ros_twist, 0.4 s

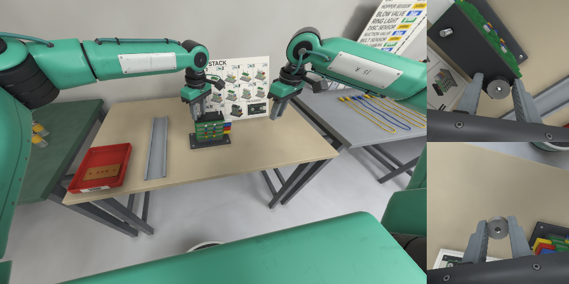R 502 -318 191, 0 0 -100, -41 91 0, 26. L 609 -50 154, 0 1 -100, -65 76 0, 39. Base. Camera 134 -17 499, 67 -13 -73, -19 -98 0

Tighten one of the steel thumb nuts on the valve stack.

right_twist: {linear: {x: 0.000, y: 0.000, z: 0.000}, angular: {x: 0.00, y: 0.00, z: 0.00}}
right_gripper: {position: 0.000}
left_twist: {linear: {x: 0.000, y: 0.001, z: 0.000}, angular: {x: -0.01, y: -0.01, z: 1.63}}
left_gripper: {position: 0.039}
cmd_vel: {linear: {x: 0.000, y: 0.000}, angular: {z: 0.000}}
